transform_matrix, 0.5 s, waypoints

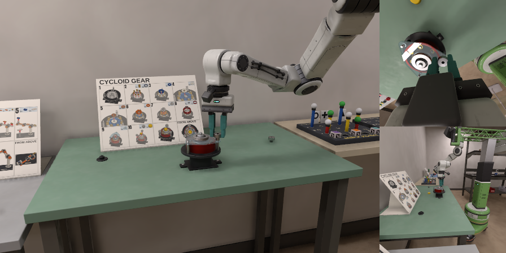R 561 266 117, 0 0 -100, -49 -87 1, 25. Base. Camera -262 557 389, 93 -23 -28, -24 -97 -1
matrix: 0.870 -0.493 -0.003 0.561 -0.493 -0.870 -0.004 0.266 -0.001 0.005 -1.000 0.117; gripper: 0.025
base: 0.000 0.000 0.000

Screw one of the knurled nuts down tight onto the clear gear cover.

matrix: 0.982 -0.188 -0.002 0.562 -0.188 -0.982 -0.004 0.266 -0.001 0.004 -1.000 0.117; gripper: 0.040
